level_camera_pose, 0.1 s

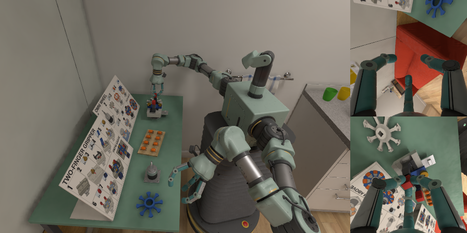R -115 749 1183, -8 99 -10, 46 -5 -89, 14, tips 0 -16 146, 11 6 145, -15 8 146. L 34 611 369, -63 70 -33, 43 67 61, 59, tips 0 38 146, 32 -19 147, -32 -19 147. Base. Camera 1711, 2 62 78, 100 -3 0
R471687546492599490546495411014t500500500i500500500m500500500 L509653342437570467543567561059t500500500i500500500m500500500 B500500500

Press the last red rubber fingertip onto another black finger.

R471688546492599490546495411001t499514493i494495496m514487490 L508653342437570467543567561060
